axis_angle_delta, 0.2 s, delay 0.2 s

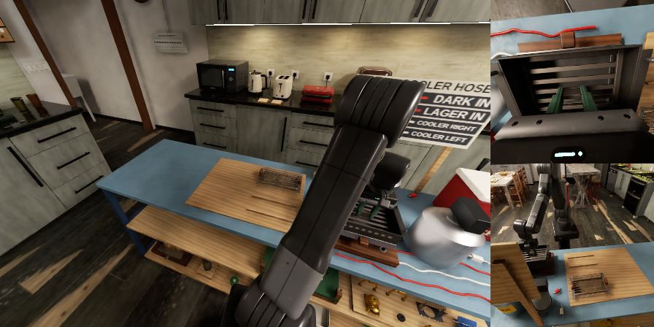R 480 -299 949, 1 1 -100, 11 99 1, 32. Base. Camera -83 20 1517, 79 20 -58, 25 -97 0

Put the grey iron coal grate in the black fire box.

position: 0.0 0.0 -0.8; rotation: -0.26 0.97 -0.01 1.1; gripper: 0.0
base: 0.0 0.0 0.0
